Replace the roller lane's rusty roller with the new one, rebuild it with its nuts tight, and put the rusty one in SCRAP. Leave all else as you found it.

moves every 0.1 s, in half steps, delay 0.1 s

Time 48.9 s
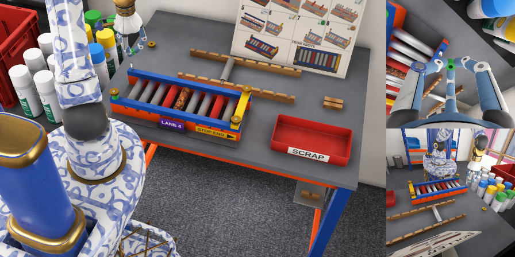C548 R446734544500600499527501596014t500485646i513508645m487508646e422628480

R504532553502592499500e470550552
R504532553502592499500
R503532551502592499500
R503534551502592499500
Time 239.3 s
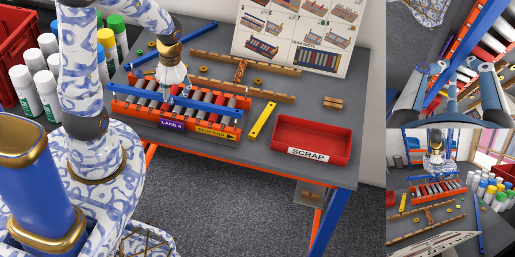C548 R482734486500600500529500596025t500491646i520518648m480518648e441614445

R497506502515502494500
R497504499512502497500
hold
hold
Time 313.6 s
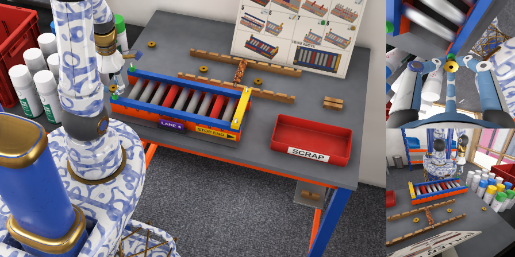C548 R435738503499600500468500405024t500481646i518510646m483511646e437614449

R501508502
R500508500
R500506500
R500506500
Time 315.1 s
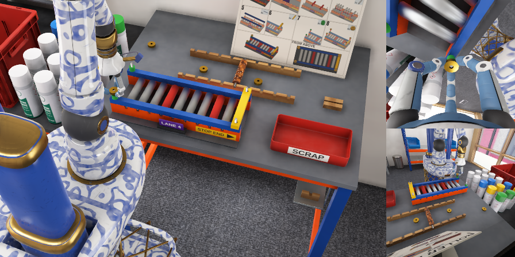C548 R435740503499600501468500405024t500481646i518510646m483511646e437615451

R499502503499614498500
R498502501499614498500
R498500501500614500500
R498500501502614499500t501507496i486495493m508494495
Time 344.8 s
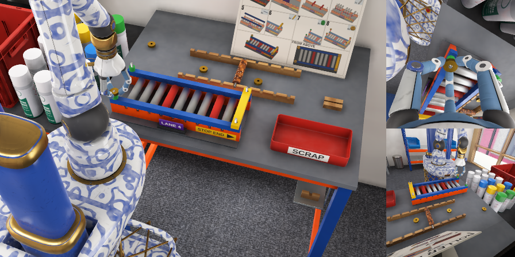C548 R435742503500600500538500593023t500480646i517509646m482507645e422616453

R499498503500614500500
R499498503502616499500i483490490m518495491
R499498503502616499500e469506501
R499500503502616499500
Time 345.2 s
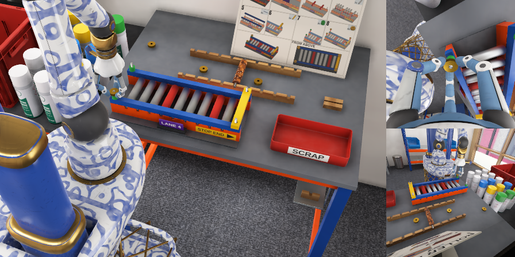C548 R435742503500600499594500534022t500481646i517509646m482508646e418616454

R502500503501614497500
R502498503499614498500
R501498502500616500500
R503500501502616499500
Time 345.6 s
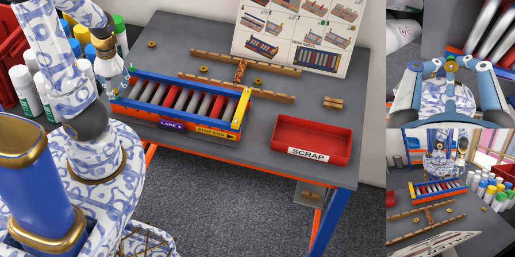C548 R434742503500600499582500443022t500482645i518509646m483509645e410618454

R503500501501614497500
R503498501499616498500
R503498501500612500500i480490489m516492491
R503500498500602500500i479492489m515490491
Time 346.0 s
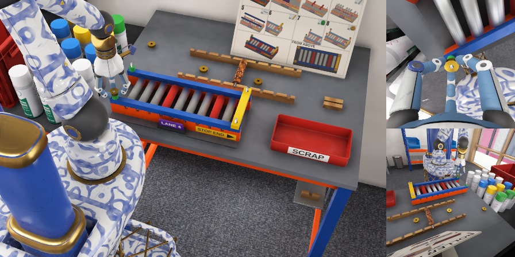C548 R434742503500600500512500401023t500482645i519508646m485511645e399623456

R501500497499586498500t500512494i479497490m513486491
R499498498499570498500t500508496i483504494m506485494e452536511
R499498498500556500500t500510496i481504493m508483493e452536511
R499498498500530500500t500511495i478503492m509481492
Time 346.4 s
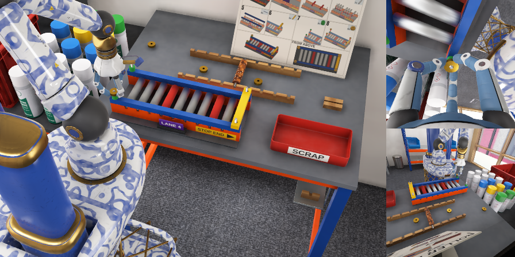C548 R435742503500600500454500411022t500482645i519503645m487515645e388630458

Rt500513494i476503490m510480490
R500500500498502501500i476504490m510479490
Ri475505490m509478490
Ri475506490
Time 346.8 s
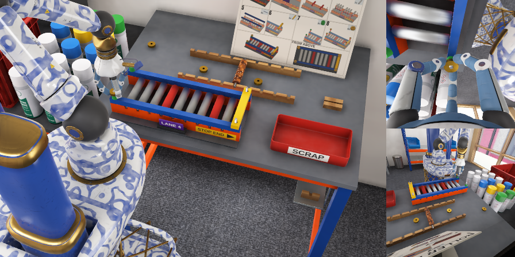C548 R435742503500600500438500422022t500482645i519503645m486514645e384633459

R497498499500498500500t500508496i483503494m508486494
R497498499500494500500t500502499i496500499m502497499
R497500499500488500500t500499500i501500500m500501500
R499500498500486500500t500499500i501500500
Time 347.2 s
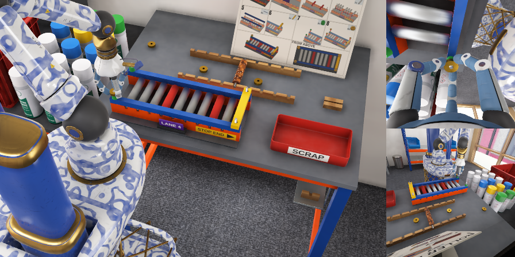C548 R435742503500600500439500421023t500482645i519504646m486514645e384632459

R500500500500488500500t500499500i501501500m498501500
R500500500500492500500t500498500i501502500m498501500
Rt500494500i504506500m494502500
Rt500494500i504508500m494500500
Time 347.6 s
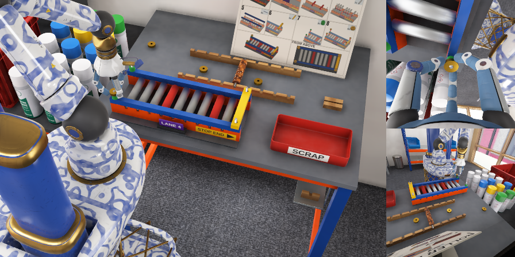C548 R435742503500600500445500416027t500480646i522504646m484516645e385631459

Rt500495501i502507501m494499501
R500492500i500505501m496498501
R500474500
R501458502500498500500e482506481
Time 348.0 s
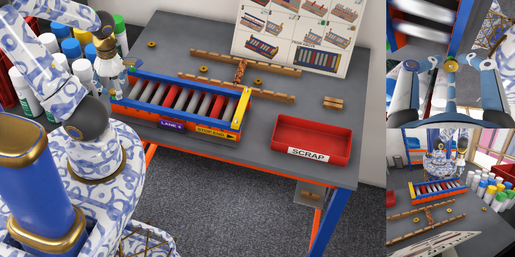C548 R435741503500600500446500416039t500473646i525512647m477515646e385631458

R503460512500490500500e478514493
R506470527500474500500
R514482549498446501500m499500500
R519490567498422501500
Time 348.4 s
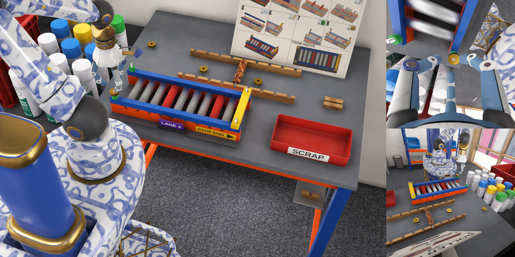C548 R435734505500600500451501413039t500472647i524514647m477514646e383632456

R521496578500410500500e566482547
R522500579503404501500
R523502581503402501500
R522504582501402502500
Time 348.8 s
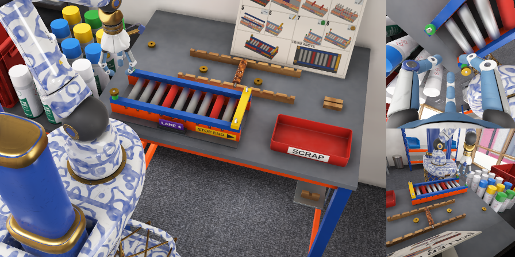C548 R439732521500600499515499401040t500472647i524514647m476514646e396629466

R522508582501402502500
R523508581503402501500
R522510582504402502500
R522510582504402502500
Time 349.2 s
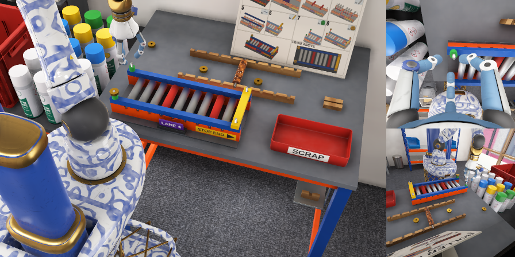C548 R443734536500600498571499429040t500472647i524514647m476514646e405632479

R522512579501402502500e539534554
R520514580501402502500e539540554
R520518580501402502500e545542552
R522518579504402502500e548544550
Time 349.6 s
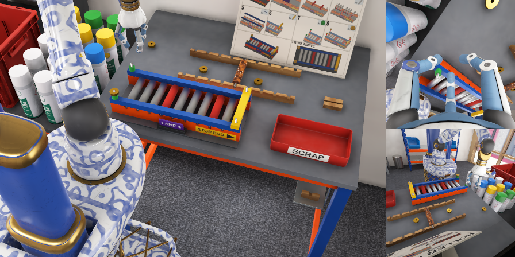C548 R448736553501600498600499494040t500472647i524514647m476514646e414639491

R522520579504402502500
R521524578501404502500
R521530578501402502500
R519536571502404503500
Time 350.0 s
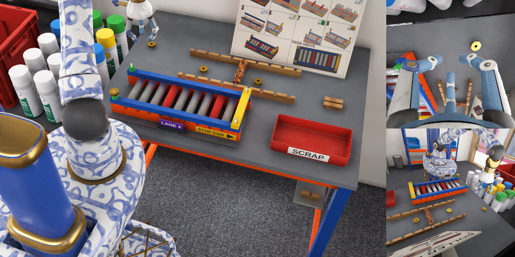C548 R452740573501600499573500568040t500472647i524514647m476514646e424651502

R515540562504412502500
R514542553503424501500
R511544538503444501500
R507544524501464502500
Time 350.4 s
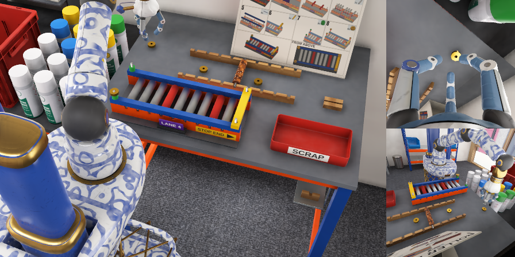C548 R456747585500600499524501597040t500472647i524514647m476514646e434667510

R503532512
R499520506502496499500
R498510501
hold
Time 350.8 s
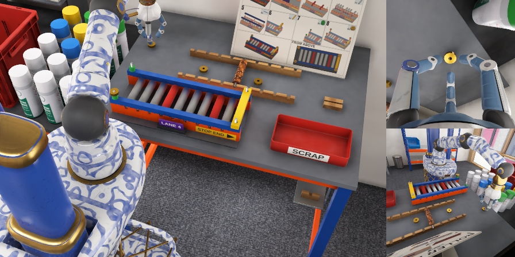C548 R457754590500600499502501600040t500472647i524514647m476514646e437675513

R500500500
hold
hold
R500512500
R502526499
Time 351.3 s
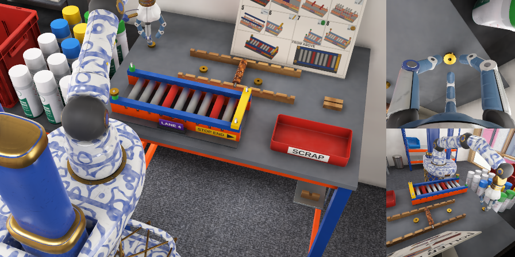C548 R457755590501600500501500600040t500472647i524514647m476514646e437675513

R502528499
R500520500
R500516500
R500514500
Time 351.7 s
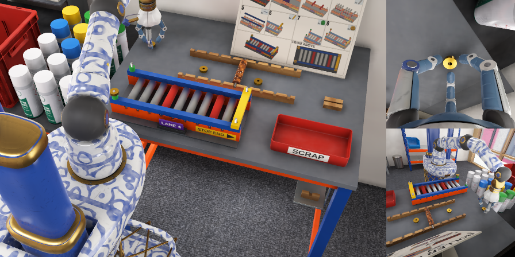C548 R457760590501600500501500600040t500472647i524514647m476514646e437677513

hold
hold
hold
R500500500500504500500t500505500i495497500m504498500
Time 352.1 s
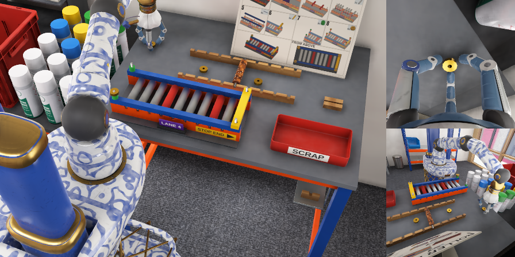C548 R457762590501600500501500600040t500472647i524514647m476514646e437678514

R500500500500510500500
R500500500500514500500t500505500i495497500m504498500
R500498500500514500500t500505500i495498500m504497500
R500498500500514500500m504497500
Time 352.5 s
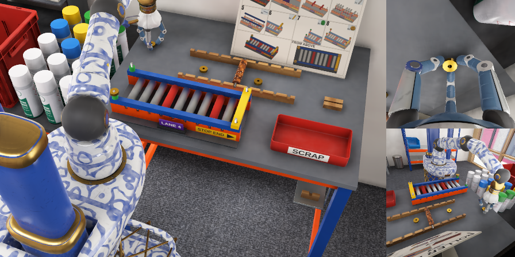C548 R457762590500600500509500600029t500478647i519511647m480512646e437678514

R500500500500514500500t500501500i498499499m500499500
Rt500504498i494496497m505497498
Rt500508496i489493494m509495495
Rt500509496i488492494m512493494
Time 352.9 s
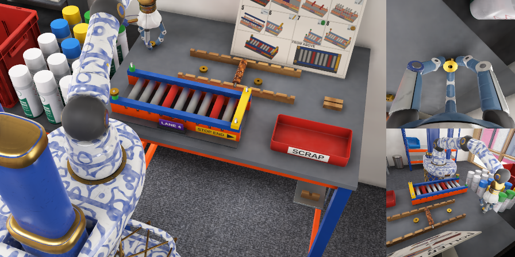C548 R457762590500600500516500599025t500480647i517510647m481511646e437678514

hold
R500494500m510494495
R501480497500494500500
R499464491500484500500
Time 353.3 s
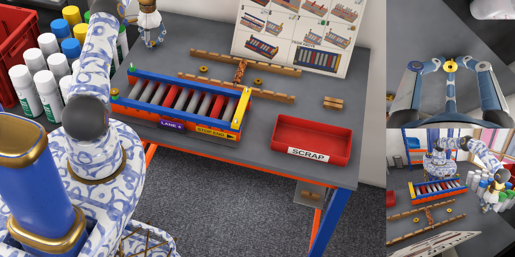C548 R457762590500600500516500599024t500480646i516510646m482510646e437678514

R494458477500458500500
R491458465500432500500e483428478
R487462453498418501500e484422470
R487468446498412501500e491422465
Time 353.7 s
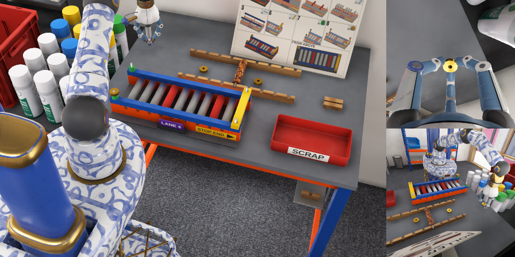C548 R456754586501600500487500599024t500480646i516510646m482510646e435667510

R487472446498412501500
R486474444498412501500
R486474444498412501500
R488474443498414501500
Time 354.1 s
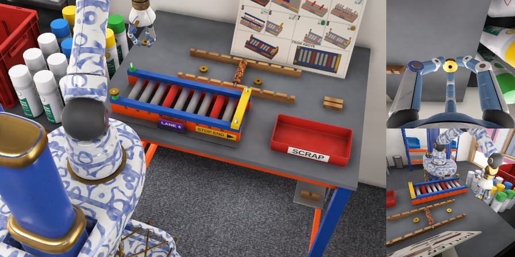C548 R453748573500600500425500566024t500480646i516510646m482510646e434651502

R488474443498412501500
R486474444500412500500
R486474444500412500500
R486476444497414499500
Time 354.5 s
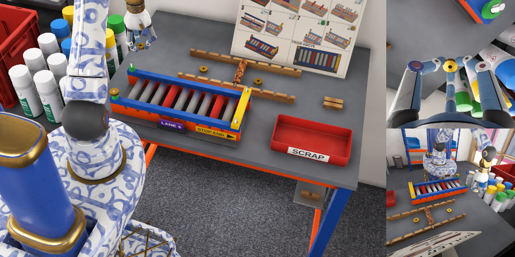C548 R450742561500600501400500506024t500480646i516510646m482510646e437639493

R487476446497414499500t500509496i490492495e507462457
R487476446498414501500e506464455
R486474444498414501500
R486476444498414501500
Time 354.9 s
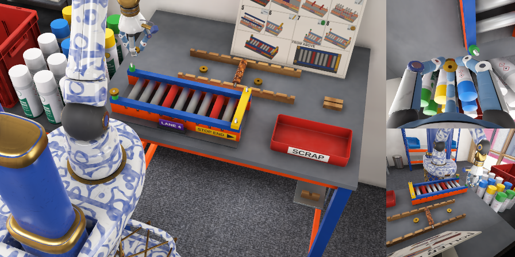C548 R447737549500600501416501445024t500480646i517509646m483511645e440630483

R489482447498420501500
R489488452498428501500
R493498468498454501500
R496504483498478501500
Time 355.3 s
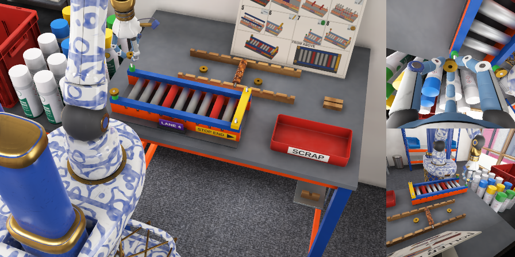C548 R445734539500600500454501411024t500480646i517509646m483511645e442624473

R498504494500492500500
hold
hold
hold
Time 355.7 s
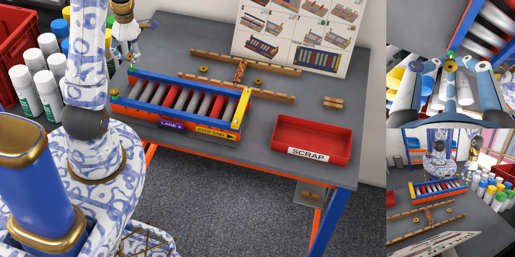C548 R445735537500600500463500407024t500480646i517509646m483511645e442623471

Ri490492494m508493496
hold
hold
R502502499
R502506499
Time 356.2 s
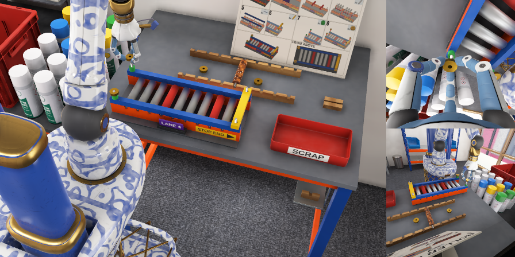C548 R445735537500600500463500407024t500480646i516509646m482510646e442623471

R503510498
R503510498
R503510498
R502510499
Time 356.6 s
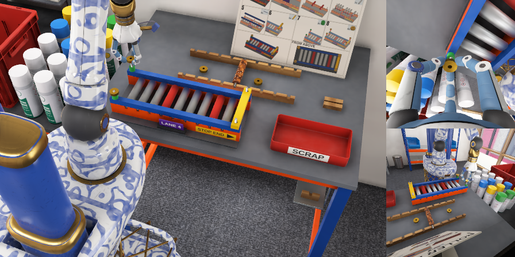C548 R445737536500600500463500407024t500480646i516509646m482510646e442623472

R500510500
R500510500
R500498500i492493496m509495496
hold
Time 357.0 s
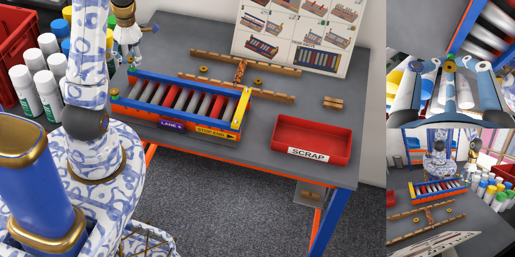C548 R446738536500600501463501407023t500479646i516509645m482509645e443624473

hold
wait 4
R502500499
hold
R499500498
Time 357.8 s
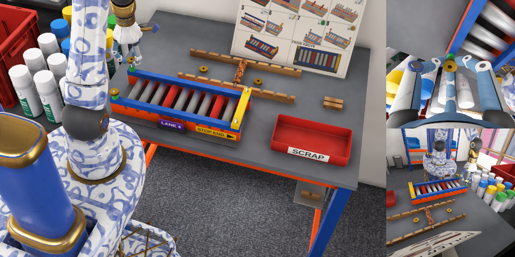C548 R446738536500600500463500407024t500479646i517509646m482510645e443624473

hold
R498500497
hold
R502500499
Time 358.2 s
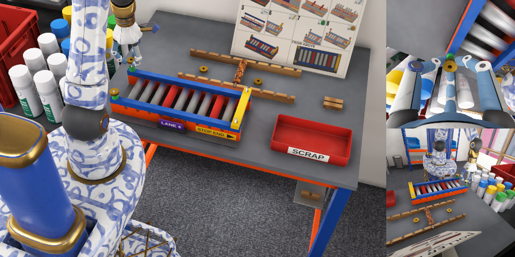C548 R445738536500600500463500407024t500480646i517509646m482510645e443624473

hold
R503500501t500511495m508494496
hold
R500500500
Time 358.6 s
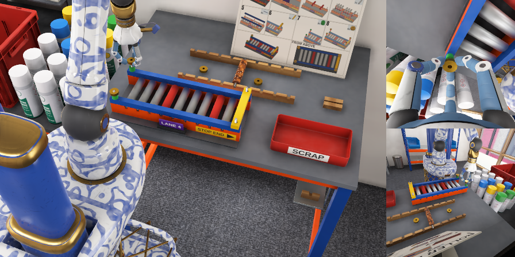C548 R446738536500600500463500407024t500480646i517509646m482510645e443624473

R500502500
R500504500
R500506500
R500508500
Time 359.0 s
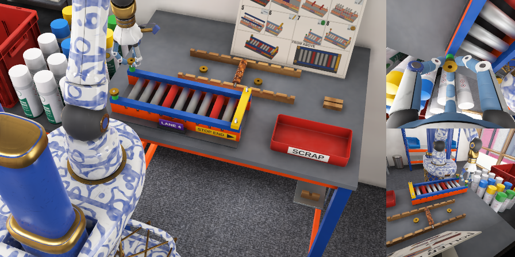C548 R446738536500600500463500407024t500480646i517509646m482510645e443624473

R500508500
R500506500
R500504500
R500504500
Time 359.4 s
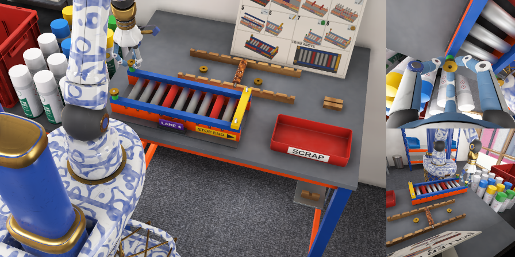C548 R446740536500600500463500407024t500480646i517509646m482510645e443624474

R500506500
R500500500
hold
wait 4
R500500500500508500500
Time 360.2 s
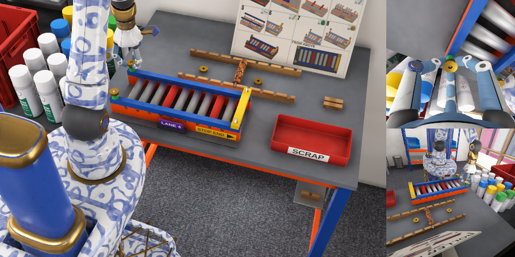C548 R446740536500600500463501407024t500480646i517509646m482510645e443625474

R500500500497550499500
R500500500497594499500
R500500500499614498500
R500500500500620500500
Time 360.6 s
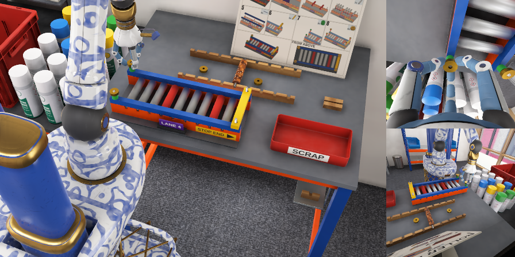C548 R445740536500600499433500426024t500480646i517509646m483511645e441625475

R500500500500620500500
R502500499499622498500t500509496m507492496
R502500499499620498500e468502507
R503500501499620498500
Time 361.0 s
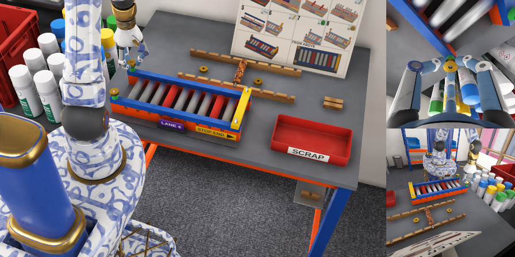C548 R445740536500600500400500494024t500481646i517509646m483511646e436625475

R502500499501622497500
R502500499501620497500
R502500499499622498500
R502502499499620498500
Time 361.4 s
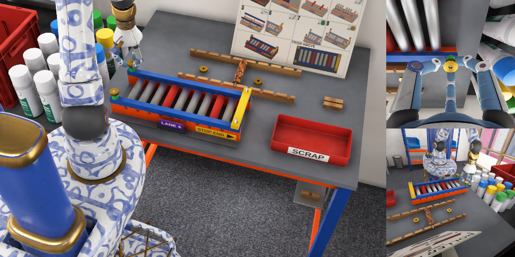C548 R445740536500600500441500581024t500481646i517509646m482511646e430625476

R502502499499622498500
R502500499499622498500e466508506
R502500499499620498500
R501502497499620498500
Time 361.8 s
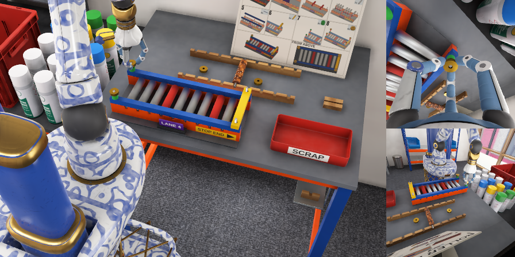C548 R445740536500600499515501599024t500480646i518509646m483511645e424626477

R501502497501620497500
R501500497501622497500i489493495m507491496
R501502497499620498500e461514510
R501502497499620498500
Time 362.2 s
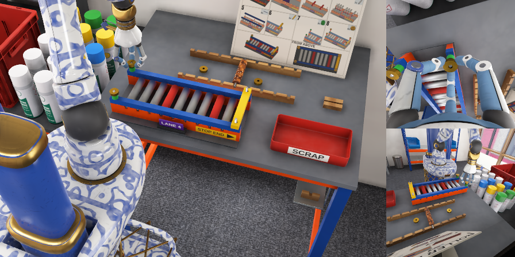C548 R446740536500600500586500551024t500480646i518509646m483511645e417628478

R501502497499620498500
R501502497499620498500
R501502497499622498500e456524510
R501502497499620498500
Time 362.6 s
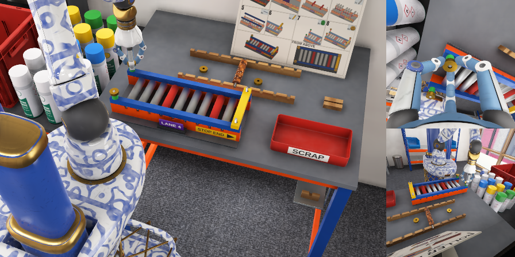C548 R446740536500600499589500454024t500480646i517508646m482510646e409631480

R499502498499622498500
R499502498499622498500
R499502498499620498500
R502502499499620498500e456538513
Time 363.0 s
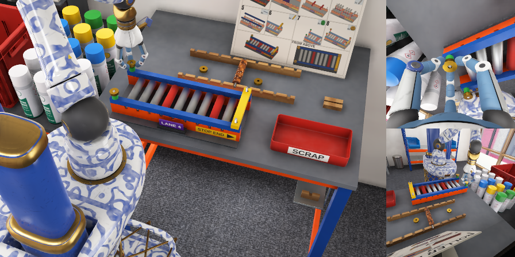C548 R446741536500600500521500402024t500480646i517508646m482509646e400637482

R502500499499620498500
R500500500499612498500
R500502500499572498500
R502502499500528500500
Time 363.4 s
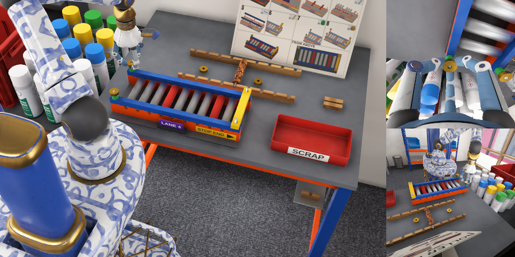C548 R446741536500600500439500421024t500480646i516509646m482509646e392644484

hold
hold
R500500500500490500500t500508497i494495497m507495497
R498500501500480500500t500503499i498498499m502498499
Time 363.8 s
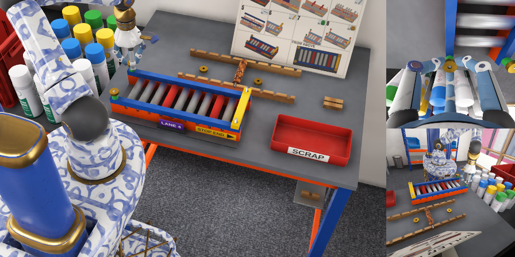C548 R446741535500600500429500429024t500480646i516509646m481509646e391645484

R498500501500466500500t500499500i501500500m500501500
R500500500498448501500t500499500i501500500m499501500
R500498500498418501500t500498500i501500500m498501500
R500496500501392502500t500498500i502500500m497501500e529470490
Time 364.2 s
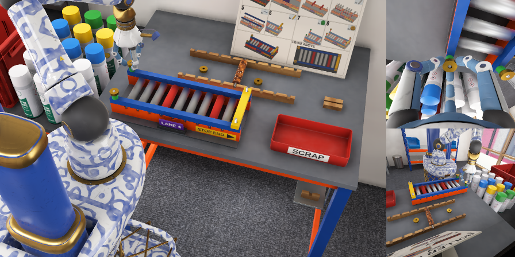C548 R445741536500600500444500417026t500478646i517510647m481510646e393643484

R500496500501382502500t500495500i506503500m496503500
R500498500501382502500i506503500
R500498500501380502500
R500498500501378502500m499502500
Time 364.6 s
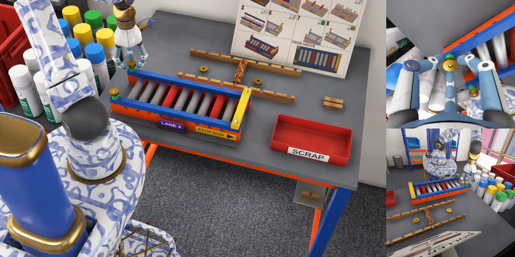C548 R445740536500600499528499404036t500473646i522512647m477512646e401636482

R500500500501380502500i501501500
R500500500501380502500
R502498499501380502500
R502498499501380502500e533486492
